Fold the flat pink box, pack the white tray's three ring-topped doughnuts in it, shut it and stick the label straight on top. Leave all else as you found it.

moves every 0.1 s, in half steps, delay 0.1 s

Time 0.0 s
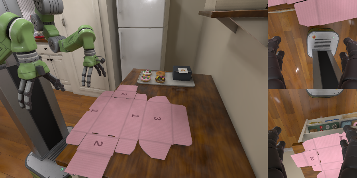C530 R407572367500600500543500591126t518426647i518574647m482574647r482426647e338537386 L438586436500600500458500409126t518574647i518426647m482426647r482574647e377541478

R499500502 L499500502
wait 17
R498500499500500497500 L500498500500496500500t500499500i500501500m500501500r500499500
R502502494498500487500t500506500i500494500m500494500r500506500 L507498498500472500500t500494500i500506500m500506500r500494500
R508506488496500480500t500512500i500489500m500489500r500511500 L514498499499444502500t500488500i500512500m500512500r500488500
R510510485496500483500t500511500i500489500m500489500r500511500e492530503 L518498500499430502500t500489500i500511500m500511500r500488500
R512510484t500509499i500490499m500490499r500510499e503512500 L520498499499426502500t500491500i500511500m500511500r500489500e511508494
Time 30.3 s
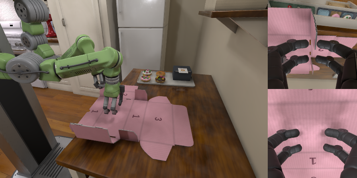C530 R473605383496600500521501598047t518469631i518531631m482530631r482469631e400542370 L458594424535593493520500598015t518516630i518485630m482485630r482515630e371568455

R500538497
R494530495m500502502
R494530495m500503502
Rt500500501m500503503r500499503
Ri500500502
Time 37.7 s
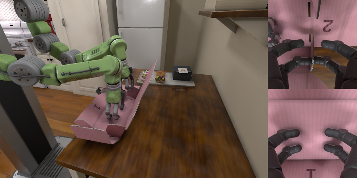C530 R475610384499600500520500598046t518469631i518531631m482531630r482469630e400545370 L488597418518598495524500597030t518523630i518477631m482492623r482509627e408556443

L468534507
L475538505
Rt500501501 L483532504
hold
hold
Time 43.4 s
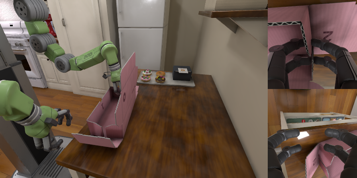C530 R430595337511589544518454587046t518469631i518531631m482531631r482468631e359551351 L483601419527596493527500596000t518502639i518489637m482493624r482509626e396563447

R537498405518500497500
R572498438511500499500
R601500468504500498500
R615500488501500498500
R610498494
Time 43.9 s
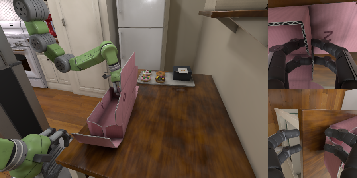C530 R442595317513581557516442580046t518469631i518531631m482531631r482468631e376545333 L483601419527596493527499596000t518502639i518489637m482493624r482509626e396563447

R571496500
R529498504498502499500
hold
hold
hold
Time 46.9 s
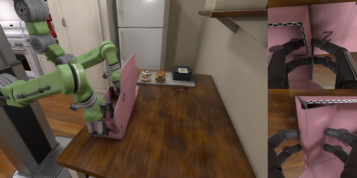C530 R470597352522594527512469594047t518469631i518532631m482531631r482468631e383555352 L483601419527596493527499596000t518502639i518489637m482493623r482509626e396563447

Ri500498500
R497504500494502498500t500503500i500501500m500495500r500504500
R500510497482504493500
R500514497472506487500t500505500m500495500r500505500
R501514496469508484500t500505500m500495500r500505500
R501516496469508481500m500495500r500505500
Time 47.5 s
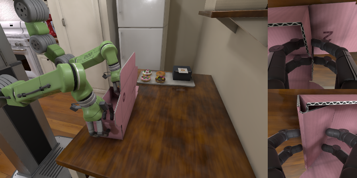C530 R470599351527595517513479597045t518472631i518533631m482526631r482472631e379557354 L483601419527596493527499596000t518502639i518489637m482493623r482509626e396563447

R501516493471508478500m500495500r500505500
R499520492473508477500t500502500m500500499r500505500
R499526486477510475500m500501500r500505500
R499524486483508477500t500502500r500505500
R498514490490504487500t500502499r500505499
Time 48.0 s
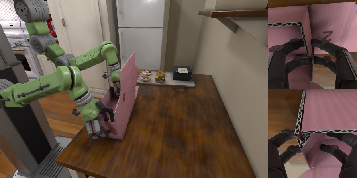C530 R471603348545589491519500598040t518477631i518533631m482524630r482479631e368564359 L483601419527596493527499596000t518502639i518489637m482493623r482509626e396563447

R498504496t500503500r500505500
Rm500499500r500505500
Rt500502500r500505500
Rt500502500m500499500r500505500
Rm500499500r500505500
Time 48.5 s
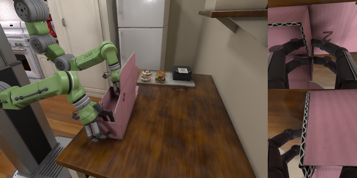C530 R471605347550586487521503598037t518480631i518533631m482526631r482487631e364566360 L483601419527596493527499596000t518502639i518489637m482493623r482509626e396563447

Rt500502500r500505500
Rt500502500m500499500r500505500
Rt500502500r500500499
Rt500502500m500499500r500499499
Rt500502500
hold
Rt500502500
hold
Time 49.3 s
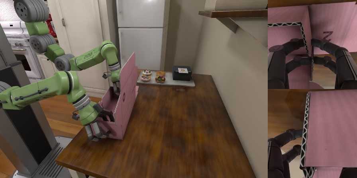C530 R471605347550586487521503598032t518485631i518533631m482527631r482490631e364566360 L483601419527596493527499596000t518502639i518489637m482493623r482509626e396563447

hold
Rt500501500
hold
Rt500501500
hold
Rt500501500
hold
Rt500496500i500499500
Rt500503496i500487496m500488495r500511494
Rt500511491i500475489m500476487r500521485
Rt500517488i500468483m500469481r500527478
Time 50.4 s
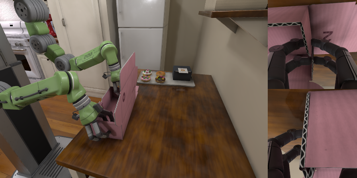C530 R471605347550586487521503598025t518488629i518529630m482524630r482492629e364566360 L483601419527596493527500596000t518502639i518489637m482493623r482509626e396563447

Rt500512492i500475486m500474483
Rt500508496i500484493m500479487r500522484
Rt500506497i500486493
hold
Rm500479486
hold
R502498504t500505498i500488494m500481488r500519486
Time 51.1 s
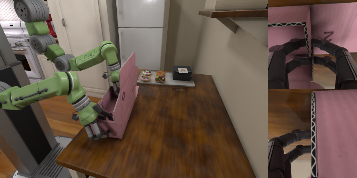C530 R471605346550586487521503598006t518495625i518517627m482517628r482496627e364566359 L483601419527596493526500596000t518502639i518489637m482493623r482509626e396563447

R502508504498500499500t500502499i500492496m500485490r500516489
R503518503496502499500t500500501i500495498m500488492r500513492
R503524503496502499500t500499501i500497499m500490494r500512493
R503534503496502499500t500498501i500499500m500491495r500510494
R504544501494502500500i500498499m500492496r500510495
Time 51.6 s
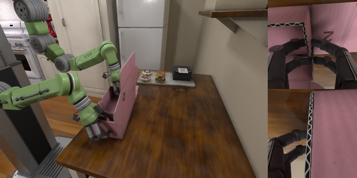C530 R471606346551585485522505597007t518495625i518517626m482517627r482496626e364567360 L483601419527596493526499596000t518502639i518489637m482493624r482509626e396563447

R504552501494504500500i500499499m500493497r500509496
R503550500t500499500i500499500r500508496
Rm500494498
Ri500500501
R503548500m500495498r500507496
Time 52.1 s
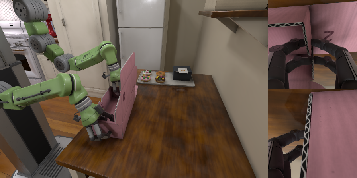C530 R472607346550585484522505597009t518493626i518517626m482517627r482495626e366566360 L482601419527596493526500596000t518502639i518489637m482493624r482509627e396563447

Rr500507496
Rt500499501r500507497
hold
hold
Rm500495499
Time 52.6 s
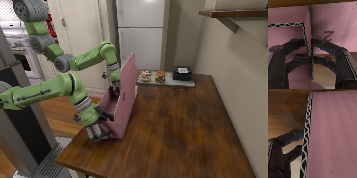C530 R472607346549585484522505597010t518492627i518518627m482517627r482495626e366566360 L482601419527596493526500596000t518502639i518489637m482493624r482509627e396563447

hold
Ri500501500
hold
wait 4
Ri500499500
hold
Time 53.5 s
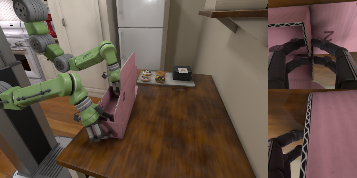C530 R472607346549586484522505597010t518492627i518518627m482517627r482495627e366566360 L482601419527596493526500596000t518502639i518489637m482493624r482509627e396563447

hold
hold
hold
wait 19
R500528500498502499500t500502498i500497498m500492497r500510495 Lt501499501i500508497m500507495r500491495
R499512502501500498500t500508494i500488493m500484491r500518488 L503504497t500500501i500502499m500502499r500498499
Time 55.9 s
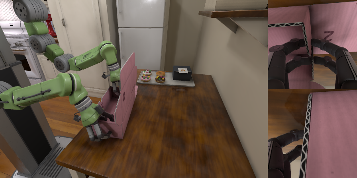C530 R472607346549586484522505597010t518492627i518518627m482517627r482495627e366566360 L482601419527596493526500596000t518502639i518489637m482493624r482509627e396563447

R499508502500500497500t500510493i500484491m500480488r500522484 Lt500500499i500499500m500499500r500501500
Rt500508495r500522483 Lt500500498i500498500
Rm500480487 Lt500501499i500498500m500498501r500502501
R499508502 Lt500503500i500498500m500497501r500503501
R497498500500500500500m500479487r500522482 Lt500510497i500493497m500492502r500508501
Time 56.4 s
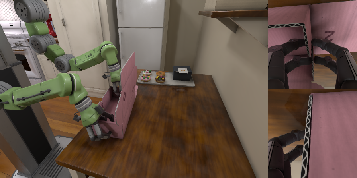C530 R472607347549586485522504598006t518495625i518516626m482517627r482495627e365567360 L483601419527596493527500596002t518505639i518486638m482491624r482511627e396564447

Lt500515494i500491495m500484504r500514502
Ri500485491 Lt500517495i500489495m500479507r500519504
Lt500517495i500487496m500478513r500520511
L496498502t500512498m500484511
R499500502 Lm500492505r500507504
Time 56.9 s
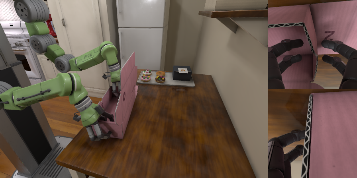C530 R471607346548586486521504598006t518495625i518516627m482517627r482495627e365566360 L483601419527596493527500596038t518527633i518473632m482467636r482533636e396564447

R499500502500500497500 L496498502m500500499r500500498
R495500503498500496500 L493494502t500500499m500503496r500497495
R493500502 L493466502500496503500m500504495r500496495
Rm500479486 L496428502502490510500m500504494r500496495
L504416520496488517500t500501500m500503496
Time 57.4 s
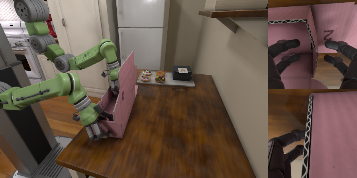C530 R471607347550586485522504598006t518495625i518516627m482517627r482495627e364567360 L482597419526596493525500597046t518531631i518469631m482467634r482533633e396563447

L511430546486492525500
R498502490 L515460568479498527500t500500499
R494502476 L517480581475502526500
R492500467r500522481 L516496582474502525500
R490500462t500506495 L516502580472502523500
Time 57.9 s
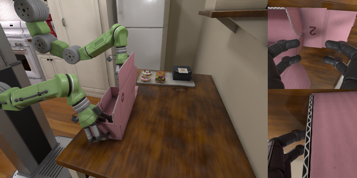C530 R470607344549586485522504598006t518495625i518516627m482517627r482495627e364567359 L485585433505598479520519596046t518531630i518469631m482469631r482531630e408552452

R491500461 L514526567470502519500
R491500461 L510552553469502515500
R494502474 L504550532477500509500
L500522513489500504500
Rt500506496
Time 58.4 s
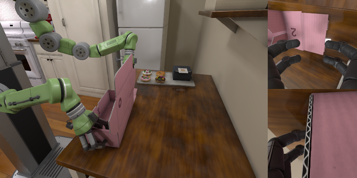C530 R469607336549586485522504598006t518495625i518516627m482517627r482495627e363567358 L488593446492590457517544588046t518531630i518469631m482469631r482531630e417549464

R497500497
hold
L498500499
R498502499500500497500 L497512500
R497500500505500497500 L493544499497500500500
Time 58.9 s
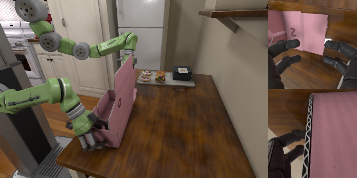C530 R469607336549586485522504597006t518495626i518516627m482517627r482495627e363567358 L487593446492590457517544588046t518531630i518469631m482469631r482531630e417550464

R496500502510500495500 L491566498494500500500
R496500502512500495500 L493548499494500500500
R496502505514500496500
R495502503514500496500
R496500502511500496500 L497498497
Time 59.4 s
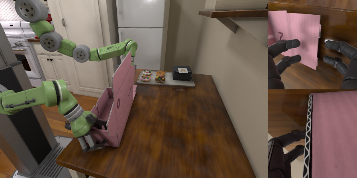C530 R468607336551586493522495597006t518495626i518516627m482517627r482495627e362567357 L486603446491588454517547587046t518531630i518469631m482469631r482531630e416554464

R497500500508500497500
hold
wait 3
L497498500
L494496500
hold
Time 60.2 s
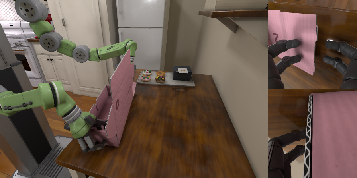C530 R468607337552586497522491597006t518495626i518516627m482517627r482495627e362567357 L486603446491588454517547587046t518531630i518469631m482469631r482531630e415554464

L496496502
hold
hold
L494496492
L489492485
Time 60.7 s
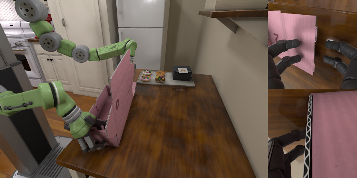C530 R468607337552586497522491597006t518495626i518516627m482517627r482495627e362567357 L486602446491588454517547587046t518531630i518469631m482469631r482531630e415554464

Rm500479485 L488492474
Rr500523480 L489494470
L492496469
R499500502498500499500t500506496 L494496476
R497506503494500500500 L496486486
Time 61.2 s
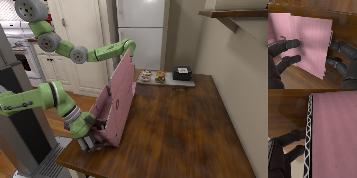C530 R468607337552585497522491597006t518495626i518516627m482517627r482495627e362567357 L483601440491588454517547587046t518531630i518469631m482469631r482531630e413555462

R496512505490500499500 L498478490
R493518508487502500500 L497474485
R492524509486502501500 L497474473
R492530509486500501500 L495478466
R492534509487500500500t500508494m500480487r500522482 L494484464t501500500
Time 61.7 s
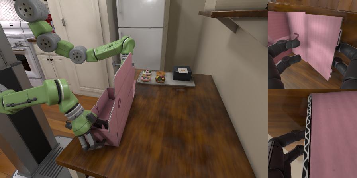C530 R468607337550586489522500598006t518494626i518516626m482517627r482495627e362567358 L483596436491588454517547587046t518531630i518469631m482469631r482531630e413554460

R491536508r500522483 L493490462
R491536508496502499500 L494490464
L493472462t500499500
L492448454r500498500
L488434434
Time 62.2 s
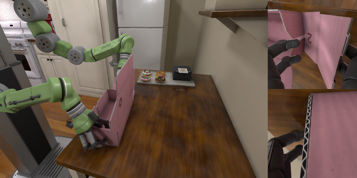C530 R468607338549586485521505598006t518494625i518516626m482516627r482495627e363567358 L481592426491588454517547587047t519532631i518469631m482469631r482532631e412554456

L484436418
L481452402503500500500r500498500
L481470394506500500500
L479496392510500498500
L481508405511500499500
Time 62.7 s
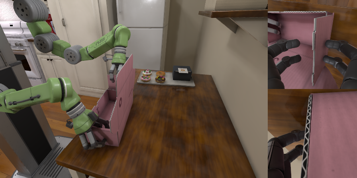C530 R468607338549586485521505598006t518494625i518516626m482516627r482495627e363567358 L477579405492590456517544588046t519531631i518469631m482469631r482531631e413551447

L492484467503500500500t500501501i500501500m500501500
R491536508 L504448535493500502500t499500500m500500499r500499500
L509436582487500502500m500500499
L509448597487502502500m500499500
L512472605490502502500m500500501
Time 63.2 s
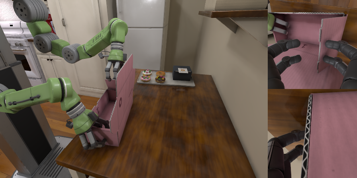C530 R468607338549586485521505598006t518494625i518516626m482516627r482495627e363567358 L475571401492590457517544588046t518531631i518469631m482469630r482531631e413548445

L517492609493500502500t501500500
Re482512506 L521514608493500502500i500499500e495466549
L522530606493500502500
L520542602492500501500
L519552598492500501500
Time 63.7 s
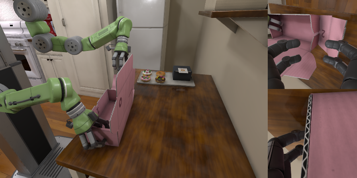C530 R468607338549586485521505598006t518494625i518516626m482516627r482495627e363567358 L479570428490586450517551584046t519531631i518469631m482469631r482531631e413540458

L518558592490500499500
L516566585490500499500
L512580560493500499500
L507588532496500499500
L502560510
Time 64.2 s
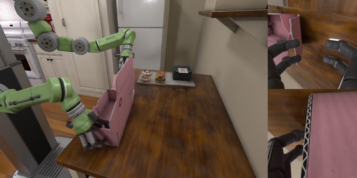C530 R468607338549586485521505598006t518494625i518516626m482516627r482495627e363567358 L484586450490581442517559579046t519531631i518469631m482469631r482531631e416544469

L502524501
hold
hold
hold
hold
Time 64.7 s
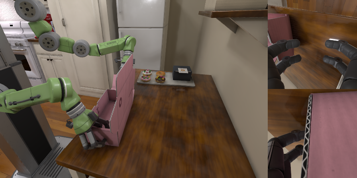C530 R468607338549586485521505598006t518494625i518516626m482516627r482495627e363567358 L484594451490581442517559579046t519531631i518469631m482469631r482531631e416547469

hold
L503502500
hold
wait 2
L491500455
L481500412500498500500
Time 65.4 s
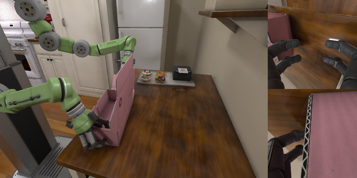C530 R468607338549586485521505598006t518494625i518516626m482516627r482495627e363567358 L484594451491581442517559579046t519531631i518469631m482469631r482531631e416547469

L475500388
L475498391499498502500
L478494402
L484488418e486520470
Re479508506 L489474436500500500500e494514476
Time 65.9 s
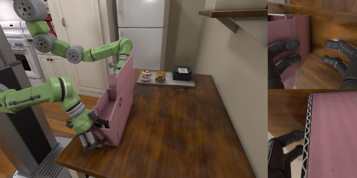C530 R468607338549586485521505598006t518494625i518516626m482516627r482495627e363567358 L478593424491581442515559579046t519531631i518469631m482469631r482531631e409554459

L492466448
L492478451
Re482508506 L489506451502500501500e494516482
L492524454508500499500e491518479
Re482508506 L494530458517500496500m500499500e490516475
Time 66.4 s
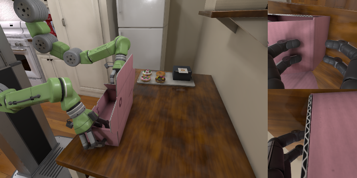C530 R468607338549586485521505598006t518494625i518516626m482516627r482495627e363567358 L476590411491582443515558580045t519531631i518470630m482470631r482531631e408556454

L498530469523498485500i500499500
L502528483527498478500m500498500
L505522494528498474500i500499501m500499500
L507518498525496474500
L506512500517496483500
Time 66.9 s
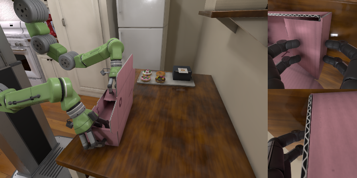C530 R468607338549586485521505598006t518494625i518516626m482516627r482495627e363567358 L476596406505592462522536591046t519531631i518469630m482469631r482531631e403560448

hold
L503504503501500498500i500500501
hold
Li500501501
L502504501501500498500t500499500i500500501m500502500r500498500
